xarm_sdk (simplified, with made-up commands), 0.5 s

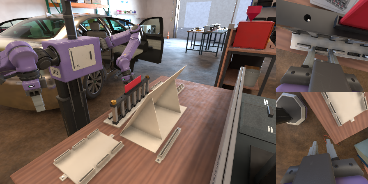R 370 -430 211, 0 0 -100, 91 -42 0, 29. L 438 138 61, 37 3 -93, 9 -100 0, 41. Base. Camera 992 -650 537, -49 75 -45, 84 54 -1
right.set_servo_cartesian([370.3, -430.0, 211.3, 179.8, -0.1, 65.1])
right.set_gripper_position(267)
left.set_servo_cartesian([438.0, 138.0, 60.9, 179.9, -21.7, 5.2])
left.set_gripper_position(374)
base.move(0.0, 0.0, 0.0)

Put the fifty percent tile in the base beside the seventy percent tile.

right.set_servo_cartesian([370.3, -430.1, 211.3, 179.8, -0.1, 65.1])
left.set_servo_cartesian([447.4, 139.3, 50.3, 179.5, -21.5, 5.4])
left.set_gripper_position(285)
